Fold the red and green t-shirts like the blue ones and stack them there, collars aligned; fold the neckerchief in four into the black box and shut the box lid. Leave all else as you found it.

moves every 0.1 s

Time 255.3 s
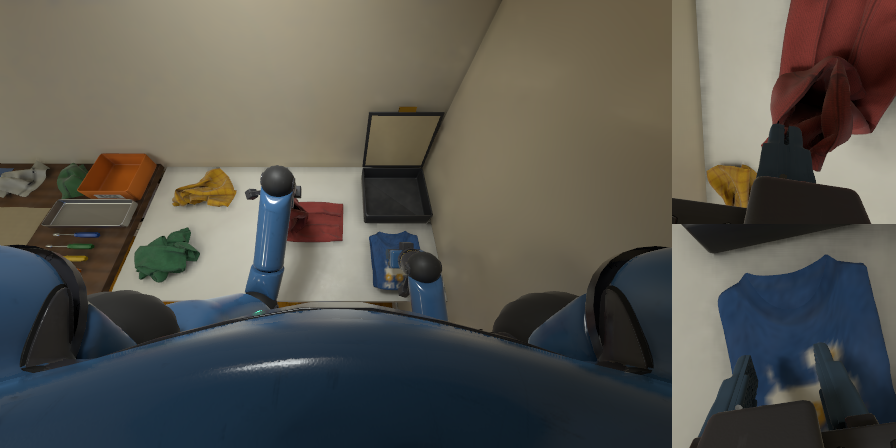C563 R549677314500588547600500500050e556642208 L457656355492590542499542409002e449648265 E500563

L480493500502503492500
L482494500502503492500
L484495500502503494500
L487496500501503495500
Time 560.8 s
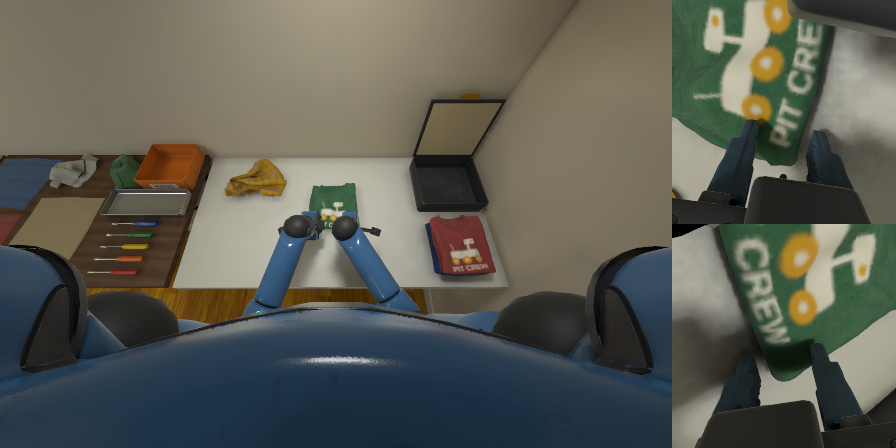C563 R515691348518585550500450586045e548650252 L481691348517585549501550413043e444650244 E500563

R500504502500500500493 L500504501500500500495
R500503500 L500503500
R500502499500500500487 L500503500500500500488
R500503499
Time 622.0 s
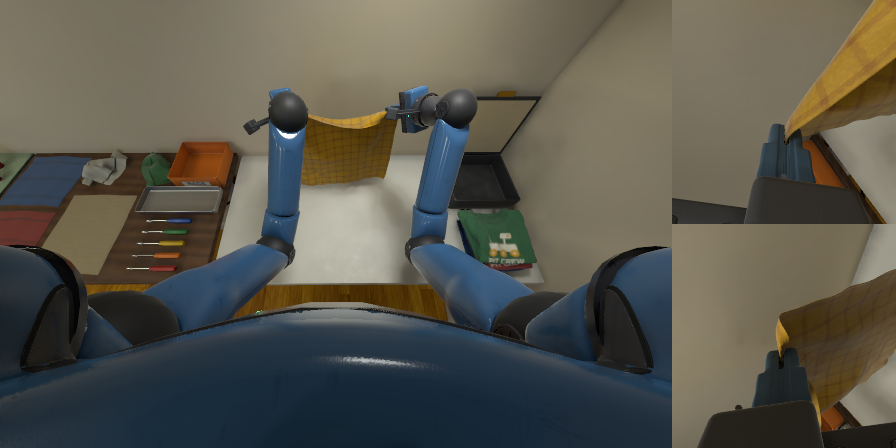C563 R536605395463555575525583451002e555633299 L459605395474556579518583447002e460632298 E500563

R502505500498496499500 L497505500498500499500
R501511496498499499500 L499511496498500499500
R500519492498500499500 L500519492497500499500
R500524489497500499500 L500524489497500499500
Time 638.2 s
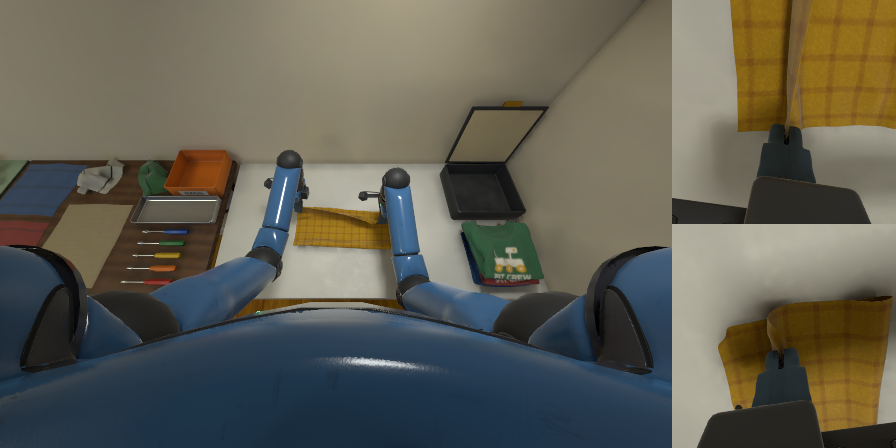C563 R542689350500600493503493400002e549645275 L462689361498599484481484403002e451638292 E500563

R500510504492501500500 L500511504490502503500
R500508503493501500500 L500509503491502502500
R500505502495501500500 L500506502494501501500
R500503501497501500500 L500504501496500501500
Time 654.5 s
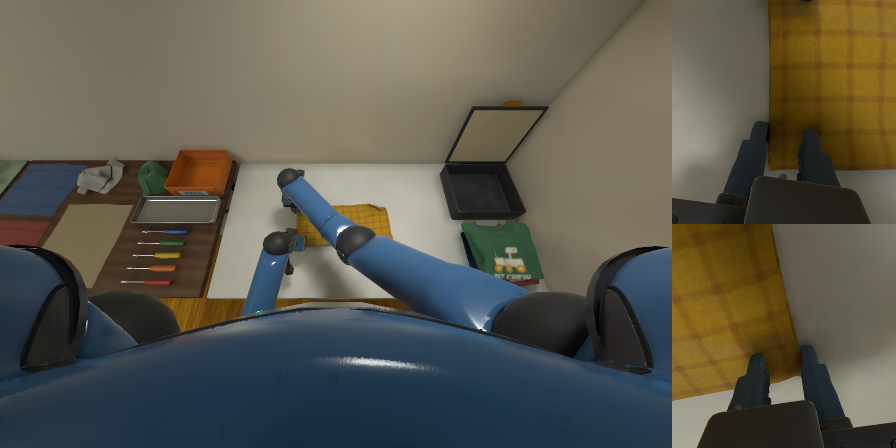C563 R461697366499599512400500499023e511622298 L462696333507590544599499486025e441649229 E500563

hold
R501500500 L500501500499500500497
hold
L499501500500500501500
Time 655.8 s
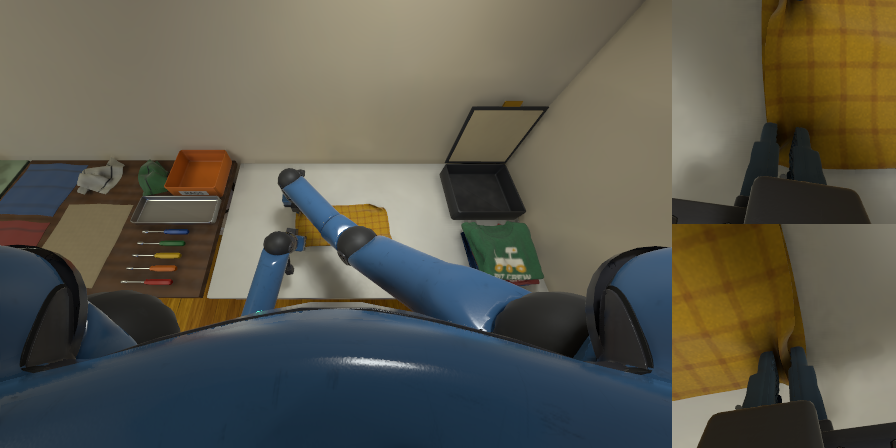C563 R462697366500599512400500499013e511622298 L462696333507590543599499486013e441649229 E500563

R500500500500500500496 L500501500500500500496
hold
hold
hold
R501500500500500500497 L500501500499500500497
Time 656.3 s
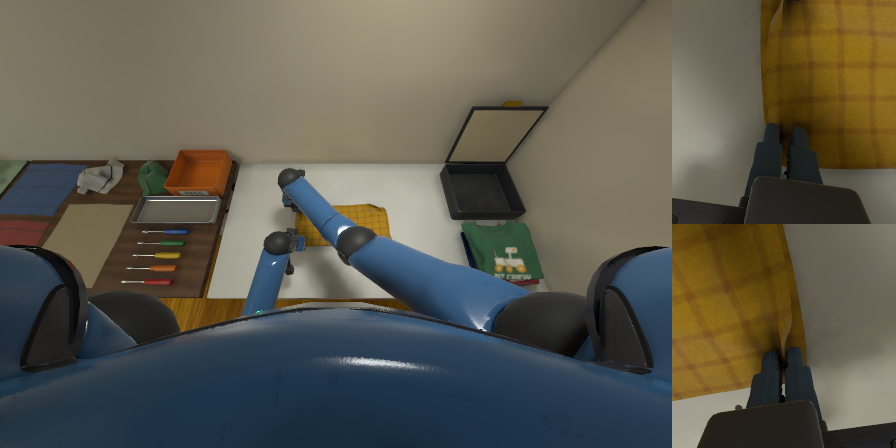C563 R462697366499599512400500499008e511622298 L463696333507590544599499486010e441649229 E500563

hold
R500500500500500500505 L501501500500500500503
R500500500500500500495 L501501499500500500495
hold
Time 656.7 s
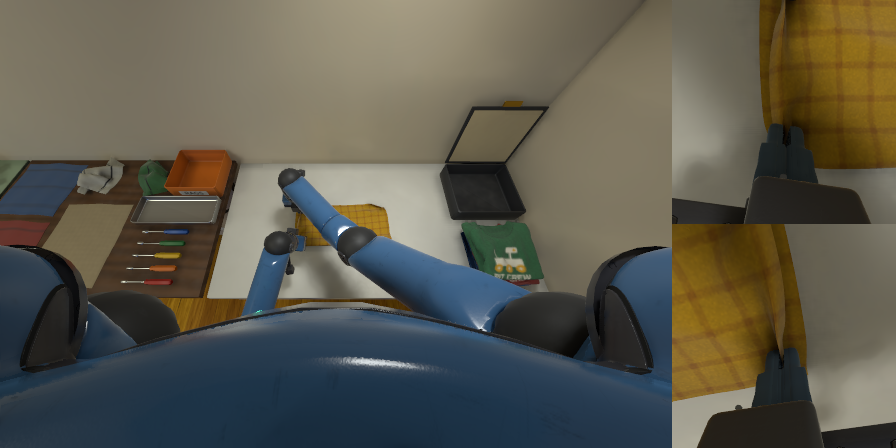C563 R462697366499599512400500499002e511622298 L463696332507590543599499486004e441649229 E500563

L500501500
hold
hold
hold
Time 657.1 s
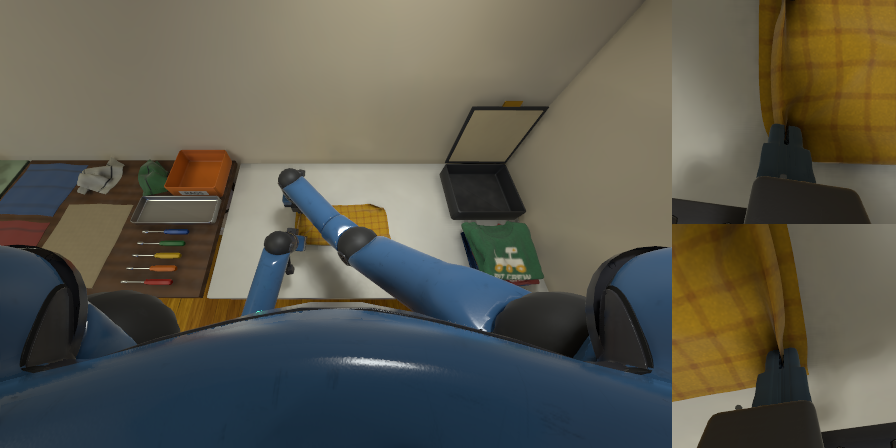C563 R462697366499599512400500499002e511622298 L463696333507590543599499486002e441649230 E500563

hold
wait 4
R501496500 L501497500
R502492500 L501493500
R502488500 L502488500
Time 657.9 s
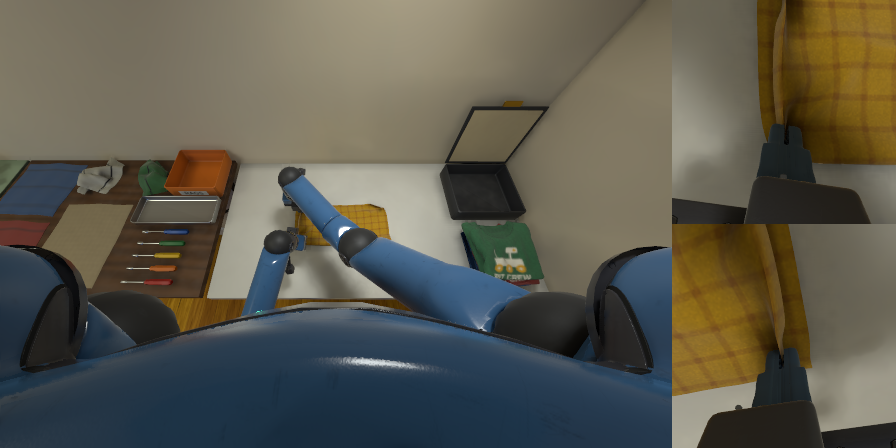C563 R463694366499599513400499499002e512623297 L463694332507590543599499486002e441649230 E500563

R503486500 L502486499
R503487499 L502487500
R502491499 L502490500
R500495500
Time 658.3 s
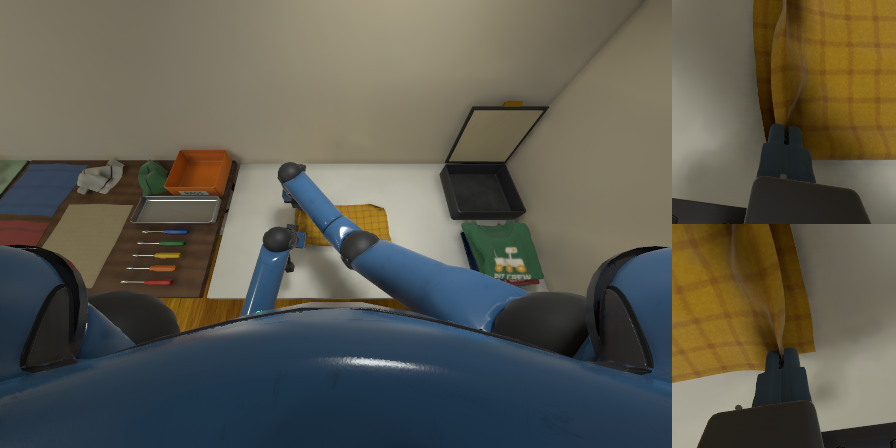C563 R464690366499599513400499499002e513625296 L464688332507590543599499486002e441649231 E500563

L500499500
hold
R500500500
hold
R500501500 L499501500
R500503500 L498503500
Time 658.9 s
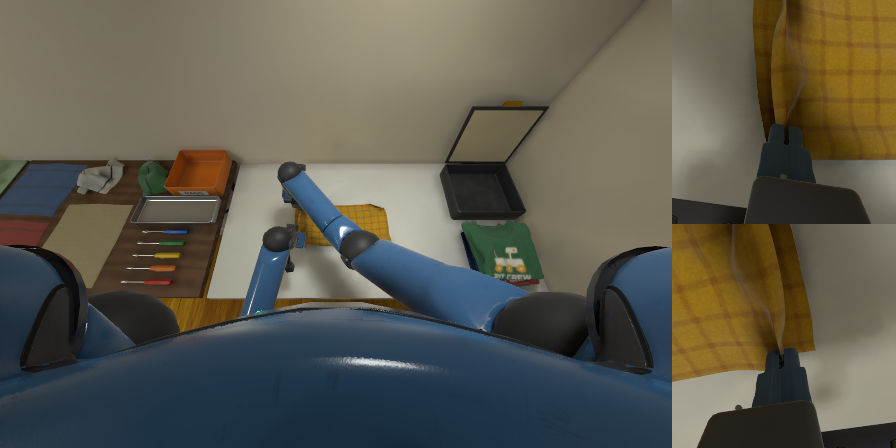C563 R463690366499599512400500499002e513624296 L464689333507590543599499486002e441649231 E500563

R499506500 L498506499
R498507500 L497509499
R497507500 L496509500
R497507500 L496508500
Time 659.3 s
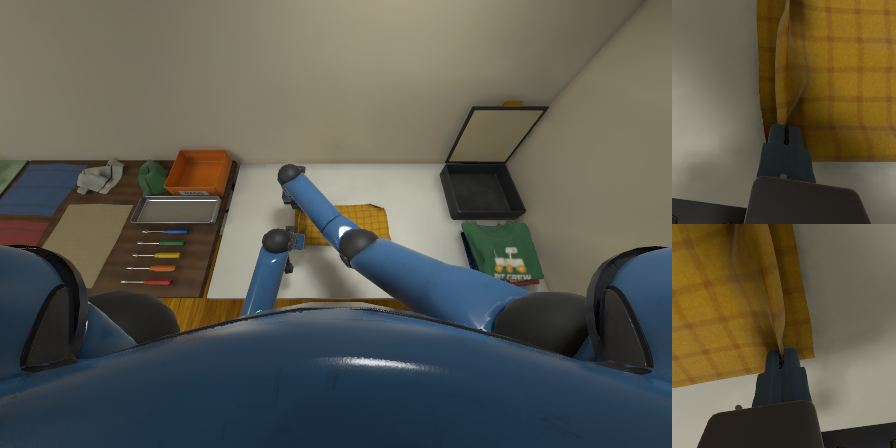C563 R463693366500599512400500499002e512623297 L462692332507590543599499486002e441649230 E500563

R497506500 L497506500
R497505500500500500510 L498504500
R497503500500500500507
R497500500500500500515 L500501500
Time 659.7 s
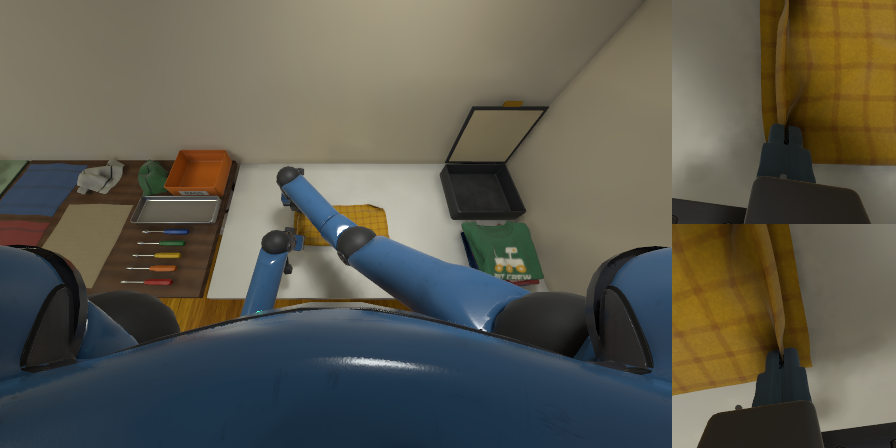C563 R461695366500599512400500499002e511622298 L461694332507590543599499486002e441649229 E500563

R497499500
R496500499500500500518
R495501499
R495500500500500500517
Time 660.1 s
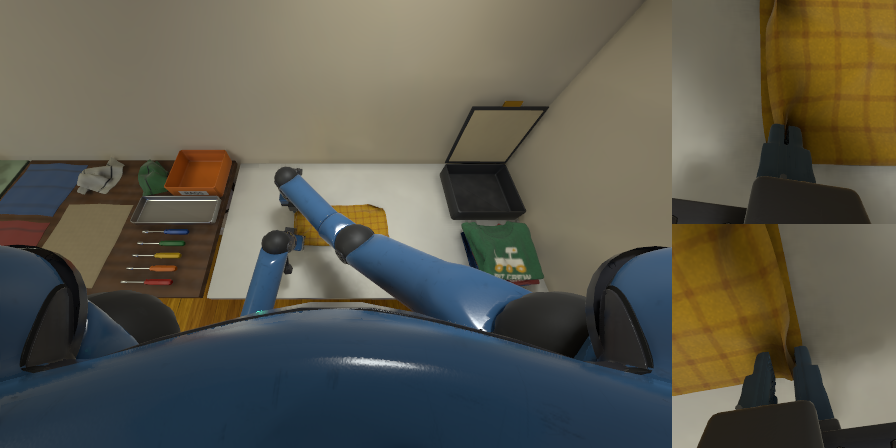C563 R460695366500599512400500499026e509620298 L461694332507590543599499486002e441649229 E500563

R494499500
R493499500
R493499500
R494498500500500500505
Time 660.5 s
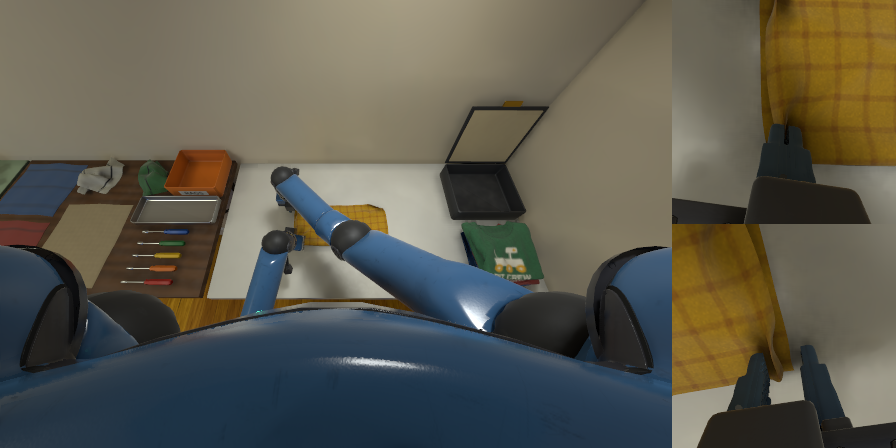C563 R457695366500599512400500499029e507618299 L461694332507590543599499486002e441649229 E500563

R494498500
R496498500
R499497500
R501495500
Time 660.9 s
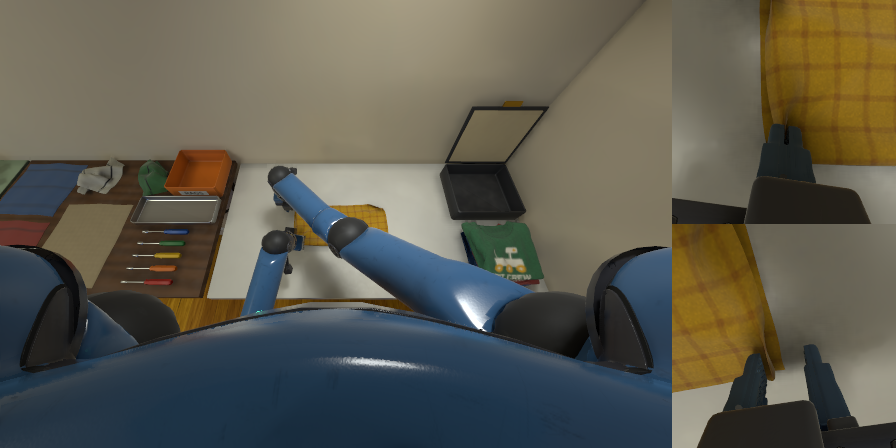C563 R455694366500599512400500499034e506616300 L462694332507590543599499486002e441649229 E500563

R504493500
R505492500
R505491499
R505491499500500500503
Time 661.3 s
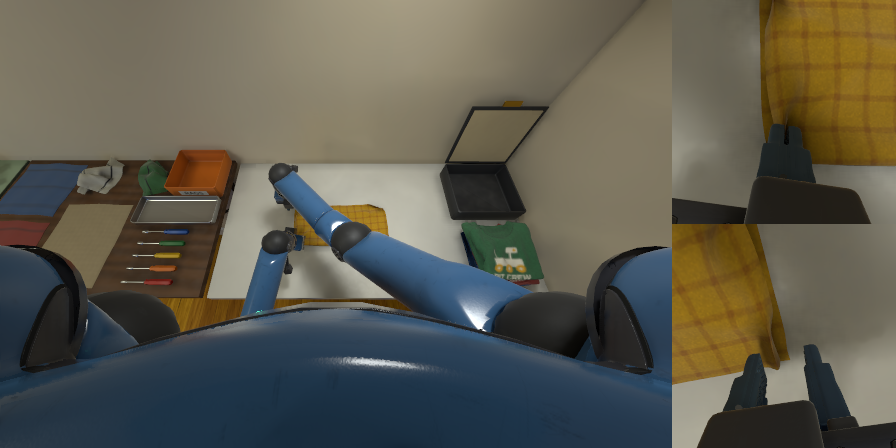C563 R457690366500599512400500499034e508619298 L461694332507590543599499486002e441649229 E500563

R504494500
R502496500
hold
hold
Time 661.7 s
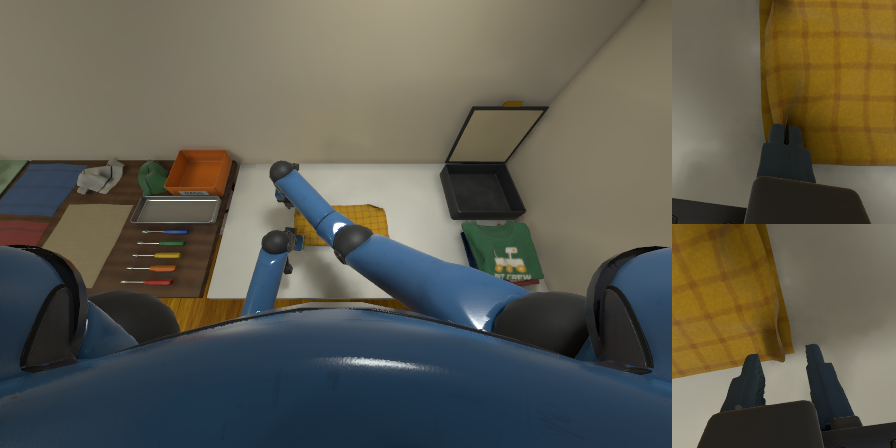C563 R458689366500599512400500499037e509620298 L461694332507590543599499486002e441649229 E500563

R500500500
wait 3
R503502500
R506505500
R509508500
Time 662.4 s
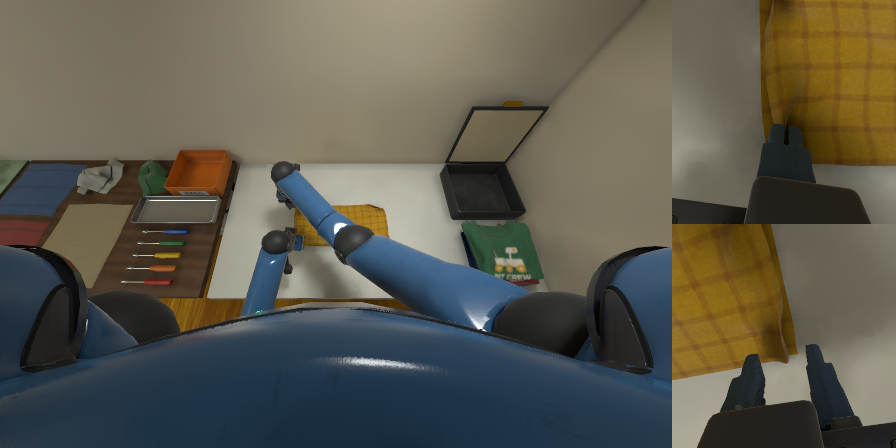C563 R459690366500599512400500499037e510621298 L462694332507590543599499486002e441649229 E500563

R511510500
R509510500
R506509500
R504508500
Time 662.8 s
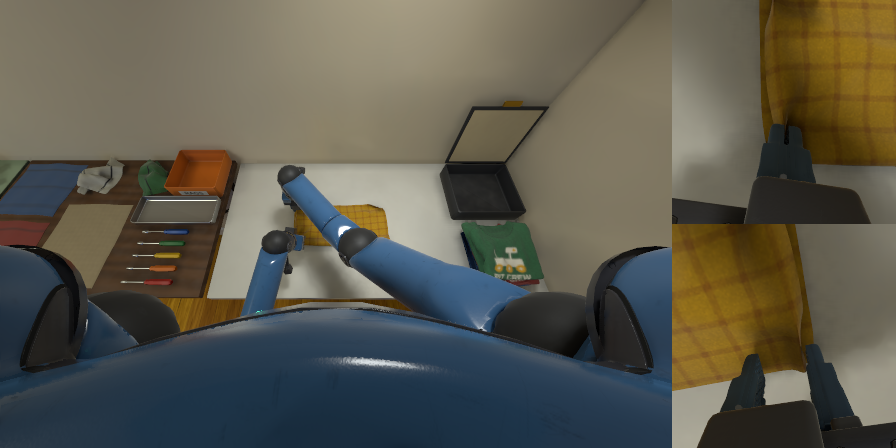C563 R463694366500599512400500499037e512623297 L461694332507590543599499486002e441649229 E500563

R502507499
R500505500
R500505500
R500503500
